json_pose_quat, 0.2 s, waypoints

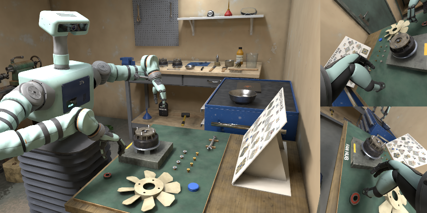R 370 -167 97, -7 7 -100, 66 75 1, 43, tips 12 11 104, 20 68 105, 5 67 105. L 431 169 198, -1 0 -100, -82 57 0, 30, tips 13 -10 104, 12 -68 105, 5 -37 62. Base. Camera 885 -912 583, -37 87 -32, 93 37 -4
{"right": {"position": [0.370, -0.167, 0.097], "rotation": [0.044, -0.350, -0.935, -0.021], "gripper": 0.043, "thumb": [0.012, 0.011, 0.104], "index": [0.020, 0.068, 0.105], "middle": [0.005, 0.067, 0.105]}, "left": {"position": [0.431, 0.169, 0.198], "rotation": [0.003, 0.464, -0.886, 0.001], "gripper": 0.030, "thumb": [0.013, -0.010, 0.104], "index": [0.012, -0.068, 0.105], "middle": [0.005, -0.037, 0.062]}, "base": [0.000, 0.000, 0.000]}

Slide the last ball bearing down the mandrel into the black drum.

{"right": {"position": [0.360, -0.186, 0.081], "rotation": [0.014, -0.285, -0.959, -0.004], "index": [0.020, 0.068, 0.106], "middle": [0.005, 0.068, 0.105]}, "left": {"position": [0.431, 0.172, 0.194], "rotation": [0.000, 0.460, -0.888, -0.001], "thumb": [0.012, -0.010, 0.104], "index": [0.012, -0.069, 0.105]}}
